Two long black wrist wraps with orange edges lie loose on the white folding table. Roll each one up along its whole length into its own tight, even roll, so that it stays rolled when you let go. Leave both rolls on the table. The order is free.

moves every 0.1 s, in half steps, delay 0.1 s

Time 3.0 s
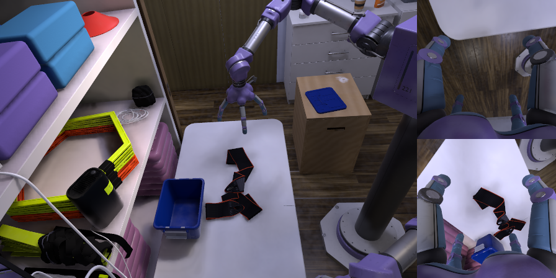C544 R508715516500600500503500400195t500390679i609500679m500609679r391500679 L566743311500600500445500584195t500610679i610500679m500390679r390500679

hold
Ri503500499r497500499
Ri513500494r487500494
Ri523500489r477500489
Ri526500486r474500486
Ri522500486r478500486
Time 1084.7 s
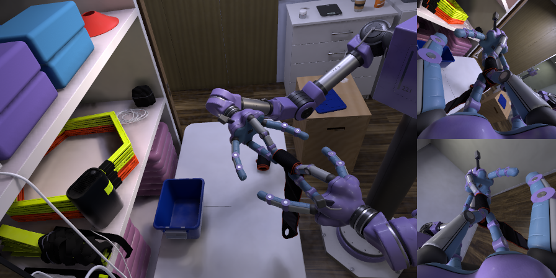C544 R525648389554514417492599511000t500491681i616500677m502510684r385500677 L537648372446514583492401512000t500510681i616500677m504491683r385500677

hold
hold
hold
hold
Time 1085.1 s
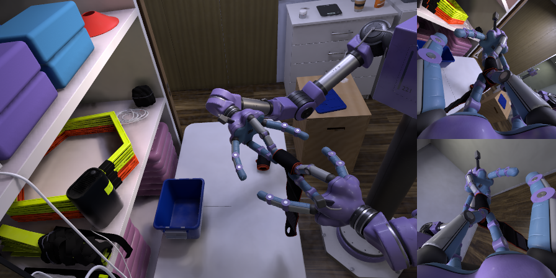C544 R525648389554514417492599511000t500491681i616500677m502510684r385500677 L537648372446514583492401512000t500510681i616500677m504491683r385500677

hold
hold
hold
hold
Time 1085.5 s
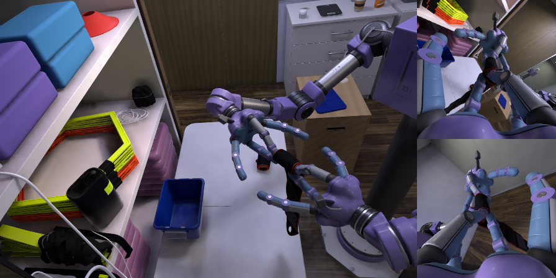C544 R525648389554514417492599511000t500491681i616500677m502510684r385500677 L537648372446514583492401512000t500510681i616500677m504491683r385500677

hold
hold
hold
hold
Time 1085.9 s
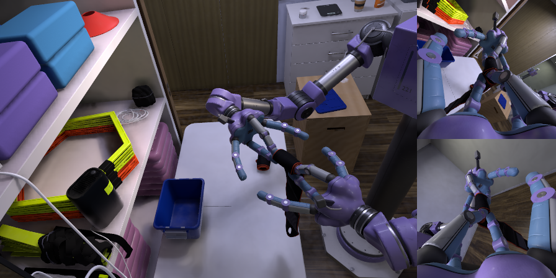C544 R525648389554514417492599511000t500491681i616500677m502510684r385500677 L537648372446514583492401512000t500510681i616500677m504491683r385500677

hold
hold
hold
hold
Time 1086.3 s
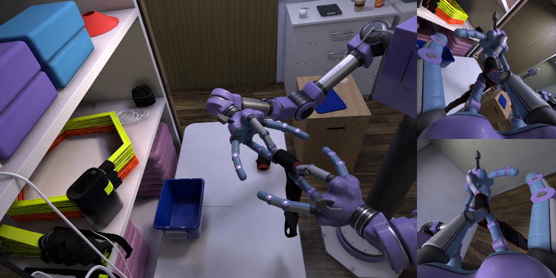C544 R525648389554514417492599511000t500491681i616500677m502510684r385500677 L537648372446514583492401512000t500510681i616500677m504491683r385500677

hold
hold
hold
hold
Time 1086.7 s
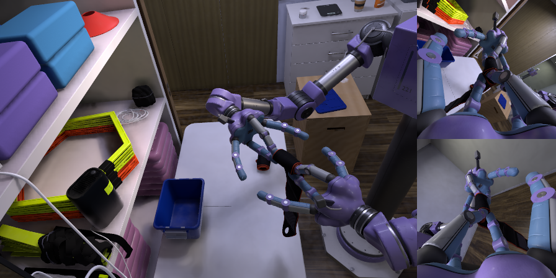C544 R525648389554514417492599511000t500491681i616500677m502510684r385500677 L537648372446514583492401512000t500510681i616500677m504491683r385500677

hold
hold
hold
hold
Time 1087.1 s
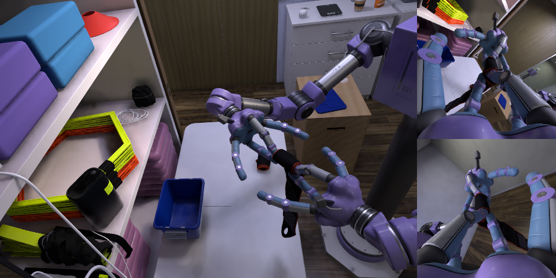C544 R525648389554514417492599511000t500491681i616500677m502510684r385500677 L537648372446514583492401512000t500510681i616500677m504491683r385500677

hold
hold
hold
hold
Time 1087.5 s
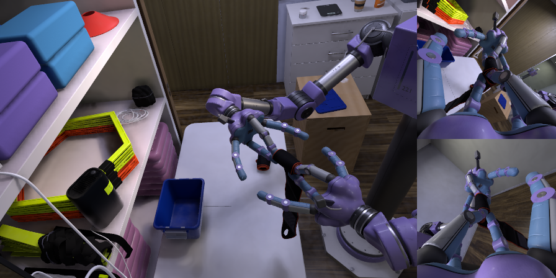C544 R525648389554514417492599511000t500491681i616500677m502510684r385500677 L537648372446514583492401512000t500510681i616500677m504491683r385500677

hold
hold
hold
hold
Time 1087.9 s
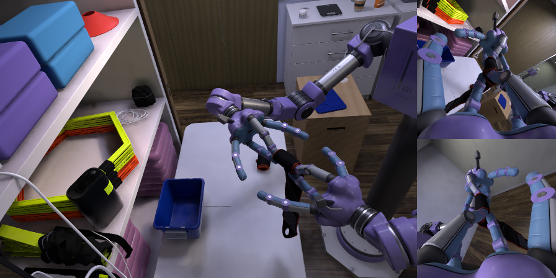C544 R525648389554514417492599511000t500491681i616500677m502510684r385500677 L537648372446514583492401512000t500510681i616500677m504491683r385500677

hold
hold
hold
hold
